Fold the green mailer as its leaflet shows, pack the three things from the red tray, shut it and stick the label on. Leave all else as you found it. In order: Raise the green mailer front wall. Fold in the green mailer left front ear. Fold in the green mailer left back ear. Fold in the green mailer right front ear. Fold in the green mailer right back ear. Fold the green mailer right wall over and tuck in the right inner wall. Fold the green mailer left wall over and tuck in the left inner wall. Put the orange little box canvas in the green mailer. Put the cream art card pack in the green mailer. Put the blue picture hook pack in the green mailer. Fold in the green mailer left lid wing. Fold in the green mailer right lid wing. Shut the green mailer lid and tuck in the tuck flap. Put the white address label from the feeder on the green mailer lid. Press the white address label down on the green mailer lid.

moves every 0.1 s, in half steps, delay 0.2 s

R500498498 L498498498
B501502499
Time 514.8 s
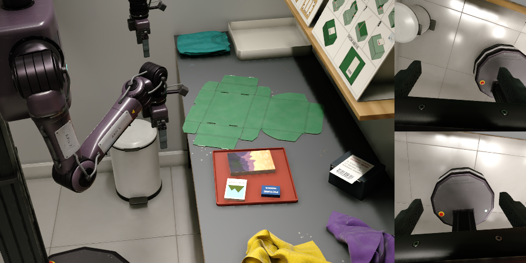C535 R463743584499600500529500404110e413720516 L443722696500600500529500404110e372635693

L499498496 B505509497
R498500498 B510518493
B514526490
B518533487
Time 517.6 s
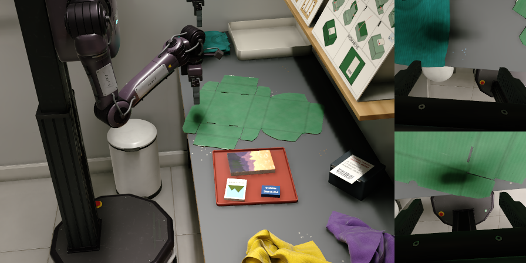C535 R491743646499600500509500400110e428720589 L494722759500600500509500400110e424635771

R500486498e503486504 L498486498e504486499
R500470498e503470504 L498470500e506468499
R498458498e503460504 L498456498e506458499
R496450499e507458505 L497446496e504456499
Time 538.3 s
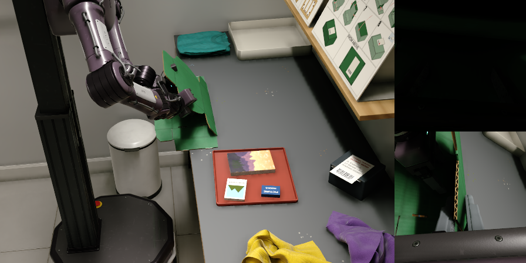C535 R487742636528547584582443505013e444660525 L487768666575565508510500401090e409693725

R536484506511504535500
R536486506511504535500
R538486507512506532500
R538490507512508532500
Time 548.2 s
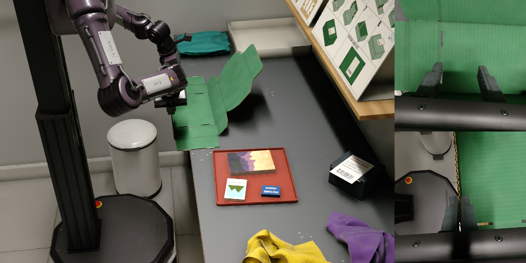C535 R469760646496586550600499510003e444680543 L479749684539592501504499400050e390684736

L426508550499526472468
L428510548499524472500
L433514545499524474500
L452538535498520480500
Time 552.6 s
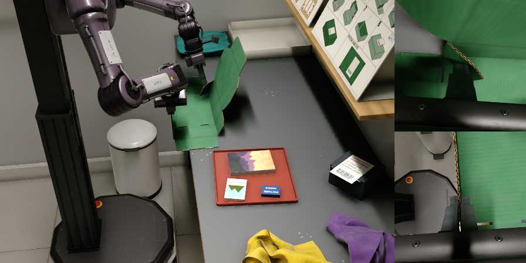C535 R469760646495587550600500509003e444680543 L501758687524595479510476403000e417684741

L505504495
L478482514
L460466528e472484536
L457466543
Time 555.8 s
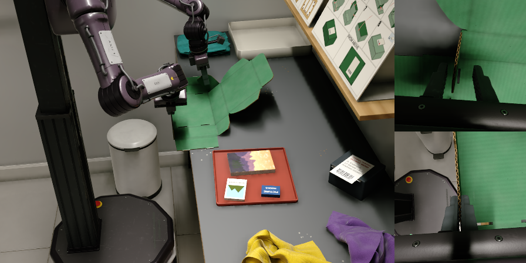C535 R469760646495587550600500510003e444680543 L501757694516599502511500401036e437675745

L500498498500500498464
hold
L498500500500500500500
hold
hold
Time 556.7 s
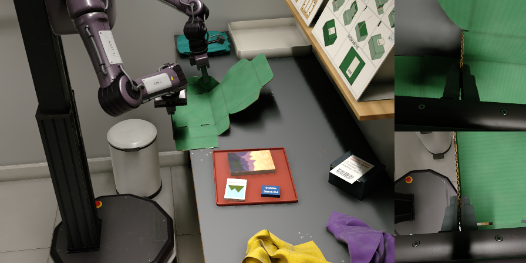C535 R469760646495587550600500509003e444680543 L501757694516599502511500401002e437675745

L489500494502500479500
L483502495504502469500
L481502495504502467500
L481504495502502469500
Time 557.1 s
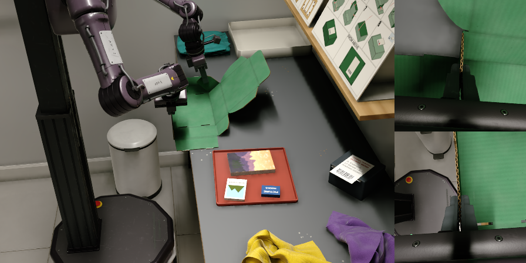C535 R469760646495587550600500509003e444680543 L500757693527596504511501401002e433674748

L482504493503502471500e493470528
L484504493505502471500e511476516
L485506495505502471500
L483508495505502471500
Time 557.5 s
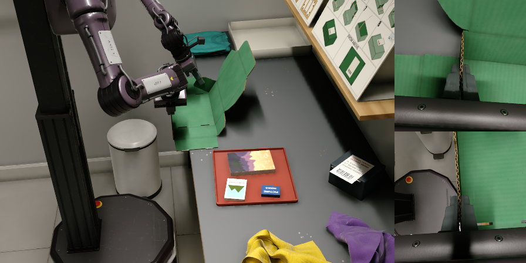C535 R469760646495587550600500509003e444680543 L497758693549587507512502401002e427668755

L483508497505502471500
L483508497507504470500
L483510497506504468500
L485512497507502470500
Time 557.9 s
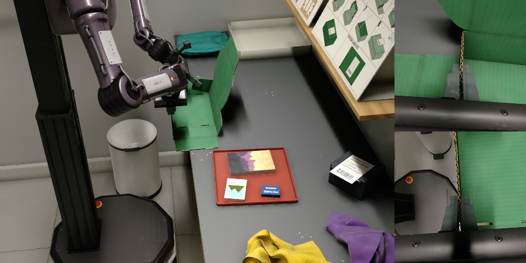C535 R469760646495586550600500509003e444680543 L494760693568572510512502401002e431668754

L487516496507502474500e506540456
L491520498507502480500
L493516497
L496514499504502497500
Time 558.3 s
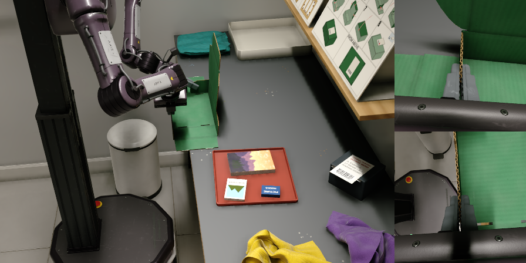C535 R469760646496587550600500509003e444680543 L492762692583555511512502401003e433677745

hold
hold
R500500500500500500500
hold
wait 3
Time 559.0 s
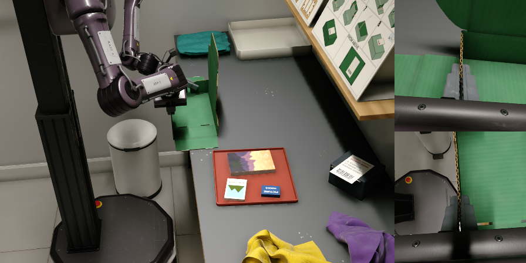C535 R469760646496587550600500509003e444680543 L492762692583554511512502401003e433678743

hold
hold
hold
R500500500500500500510
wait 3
R500496498
R499472484
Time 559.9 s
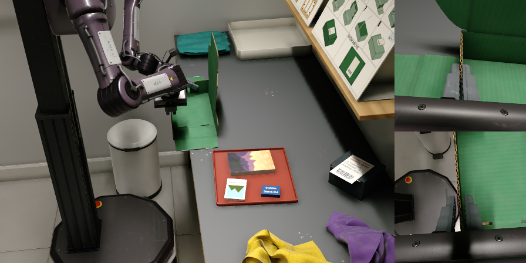C535 R469760646496587550600500509013e444680543 L492762692583554511512502401003e433678743

R500444465502504500500
R499450462504516499500
R494474469506528499500
R492490477506534497500
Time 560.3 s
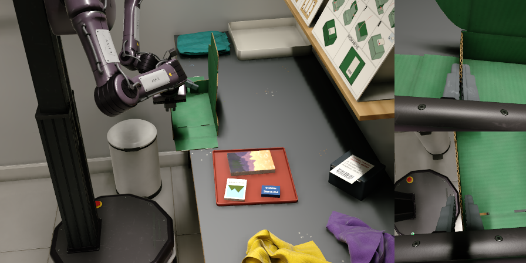C535 R469752641498586551600499506013e443677539 L492762692583554511512502401003e433678743

R492498481506536497500
R492500481506536497500
R492500481507536497500
R492502479507536497500
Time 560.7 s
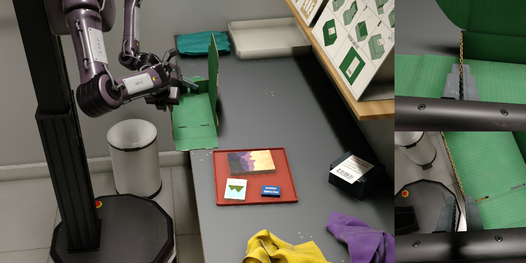C535 R468750636512584553598498480013e434671530 L492762692583554511512502401003e433678743

R492502479506534497500
R492500479505534495500
R494502479505536495500
R492502479506536497500
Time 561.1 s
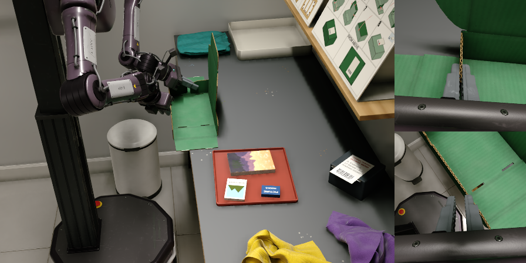C535 R466751631529581551589498454013e426668526 L492762692583554511512502401003e433678743

R492500479506536497500
R494500479505536495500
R492502477507536495500
R492502477506534497500
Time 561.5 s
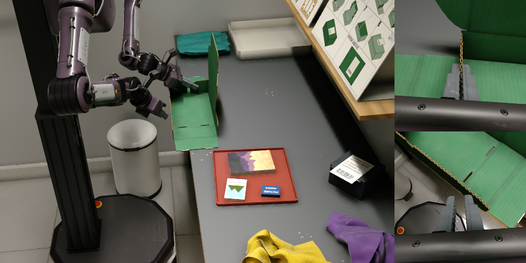C535 R464751626544578544573498432013e418667525 L492762692583554511512502401003e433678743

R494506477506534497500
R498530480506530497500
R506554487504522497500
R534544496502512502500
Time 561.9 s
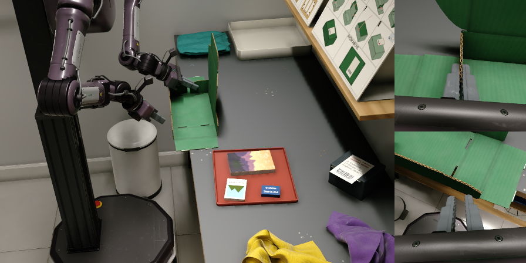C535 R462753621556575535553500415013e411669527 L492762692583554511512502401003e433678743

R564518506501504508500e534514508
R577504520503500518500
R573504533505498526500
R556504551505496528500
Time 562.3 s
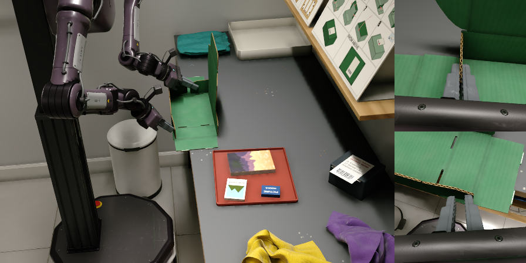C535 R472760621556576532546504411013e411674532 L492762692584554511512502401003e433678743

R541506566503496528500
R518506574500496531500
R497504572494494534500
R472502566492492534500
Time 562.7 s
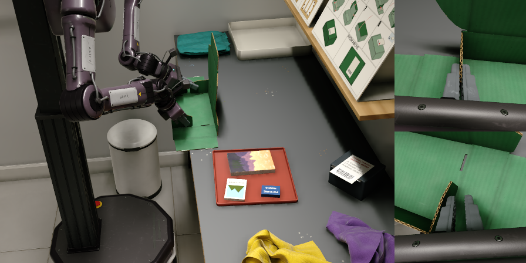C535 R483762633538585536546516413013e421681538 L492762692583554511512502401003e433678743

R450500558491492530500
R458502536493494520500
R484500511
R518500474503502493500
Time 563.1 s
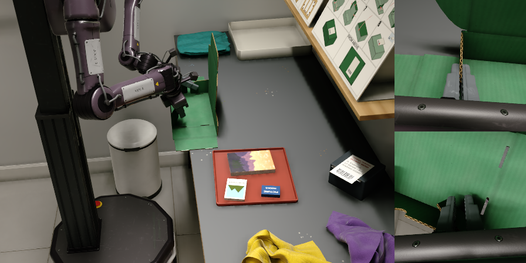C535 R477762647516593533545522414012e424691554 L492762692583554511512502401003e433678743

R546498443507504480500
R538496420507504474500
R514492412507506472500e482436404
R512484433510514476500
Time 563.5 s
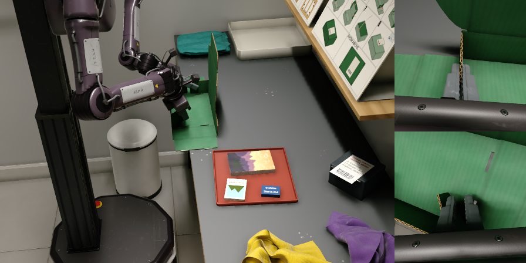C535 R483762639524591534546520413013e424689550 L492762692583554511512502401002e433678743

R528478462511524482500
R537478479512528486500
R537478481512528488500
R537476481514528485500
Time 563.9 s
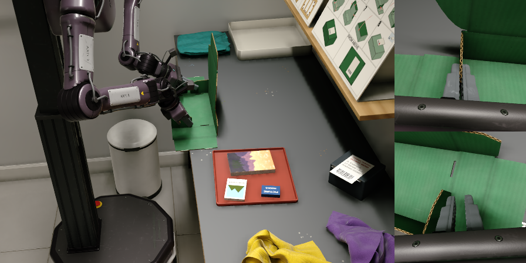C535 R487758626543583535537520409013e420679536 L492762692584554511511502401002e433678743

R539476480512528486500
R549478481512528488500
R562480484512526488500
R573488490508520490500
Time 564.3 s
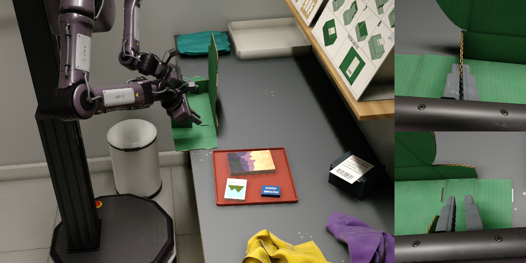C535 R496753622558575532519525405013e416678535 L492762692584554511511502401002e433678743

R581498499503510495500
R573512509502504498500e538526531
R556526516
R535534522
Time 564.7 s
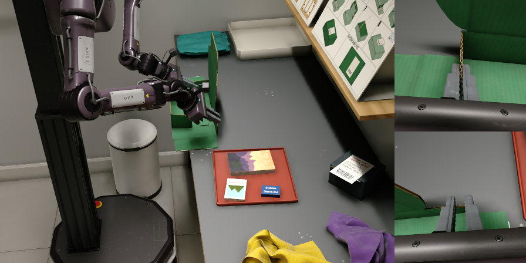C535 R513752620566570528509530405013e419682540 L492762692583554511511502401002e433678743

R515536526498500500500
R477526508493498505500
R439510489486496513500
R417506493484494521500
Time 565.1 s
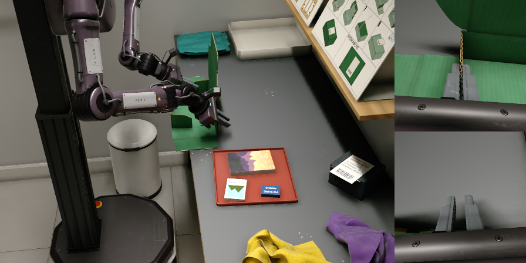C535 R519759625566570527509529405013e425688548 L492762692583554511511502401002e433678743

R415506516484494525500
R427508542490494520500e497510515
R442510562496496513500e504516530
R467510573500498508500e513524546
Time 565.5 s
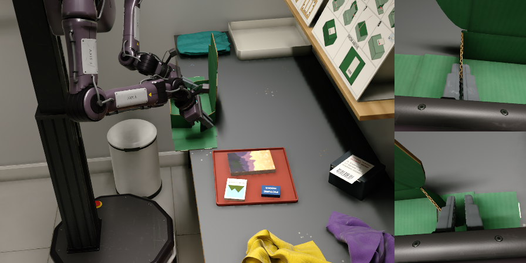C535 R502760626553582522509520402013e421687546 L492762692584554511511502401002e433678743

R488510579
R518506576500500500500
R541504568
R536500542
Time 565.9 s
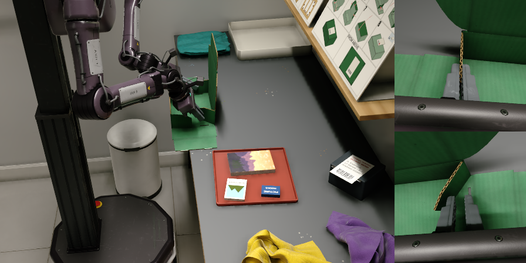C535 R497763643548585522510520402012e424691555 L492762692584554511511502401002e433678743

R513498514500500500500
R485498483
R464498460
R463496442
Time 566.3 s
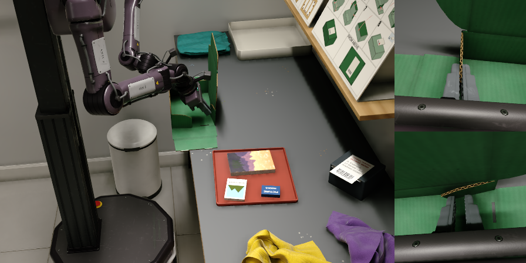C535 R502763650548585521509519402013e428694565 L492762692583554511512502401002e433678743

R476494435
R498494433
R510492433
R493484428e481466442
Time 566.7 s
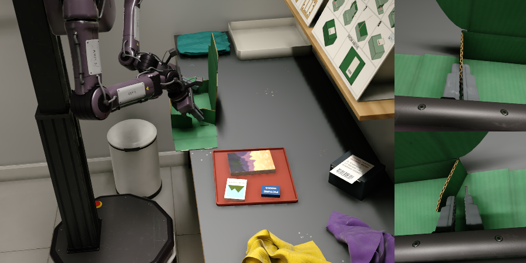C535 R496762637548585521509519402013e422691554 L492762692584554511512502401002e433678743

R461480424e474452428
R464486448
R484494481
hold
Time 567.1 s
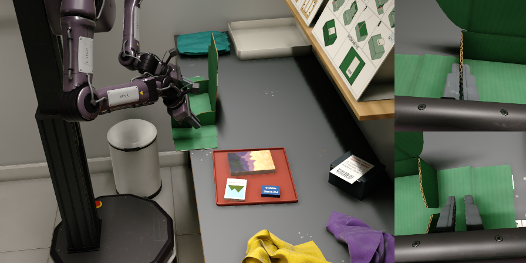C535 R492759621548585521509519402013e417683541 L492762692584554511512502401002e433678743

R500500502
R500500500500500500540
R492502489498502488540
R481502475495504474540
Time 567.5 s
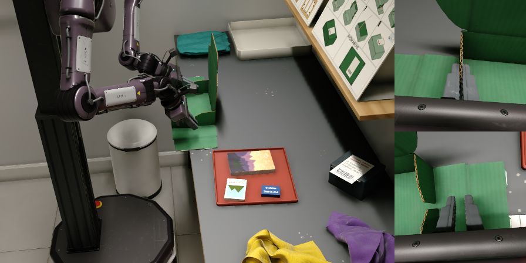C535 R491758621549585521509519402013e416681539 L492762692583554511511502401002e433678743

R473502464492504469539
R475500462491504465500
R475500464491504465500
R475498464491504465500
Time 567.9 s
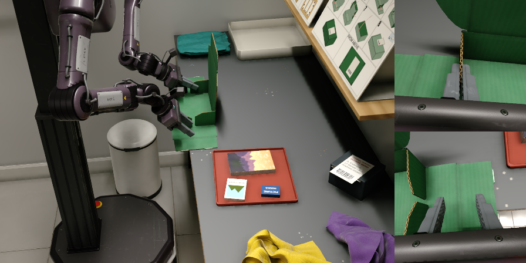C535 R487759615564575517510513401051e414679537 L492762692583554511511502401002e433678743

R473500464491504465500
R467506464494506467500
R449518469495504472500
R432534476494502481500e469512528
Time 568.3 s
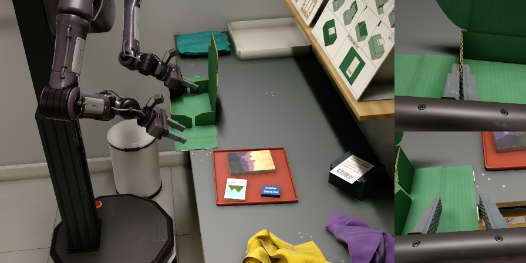C535 R481759607582557510510504401054e407680538 L492762692583554511511502401002e433678743

R442552482498502490500e478518535
R465570488
R500570492500500500500
R527558493
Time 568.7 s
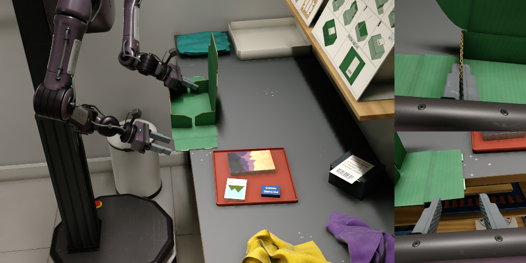C535 R469768602588547507508500400054e401683545 L492762692584554511511502401002e433678743

R540530497
R541498502
R528466499505496503500
R513440492511488506500
